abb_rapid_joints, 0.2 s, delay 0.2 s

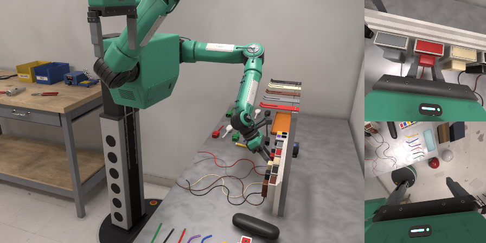R joints 140 -6 92 86 40 97 98, 396 -586 1420, 0 0 -100, 0 -100 0, 110. L joints 92 10 -126 94 43 -64 116, 658 29 883, 64 8 -77, 13 -99 0, 34. Torso joints 703. Base. Camera 886 -1160 1535, -45 81 -38, 88 48 -1
T_ROB_R: MoveAbsJ [140.2,-6.4,91.6,85.9,40.4,97.1,97.9], vmax, fine, tool0;
T_ROB_R: g_MoveTo 110.0;
T_ROB_L: MoveAbsJ [91.8,10.4,-126.4,93.9,43.3,-63.6,115.9], vmax, fine, tool0;
T_ROB_L: g_MoveTo 33.9;
Set_torso [702.8];
Set_base [0.0,0.0,0.0];

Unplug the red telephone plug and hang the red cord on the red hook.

T_ROB_R: MoveAbsJ [140.3,-6.4,91.5,86.1,40.3,97.0,97.8], vmax, fine, tool0;
T_ROB_L: MoveAbsJ [92.1,10.2,-126.6,98.9,42.0,-67.1,119.7], vmax, fine, tool0;
T_ROB_L: g_MoveTo 24.2;
Set_base [0.2,0.0,0.0];
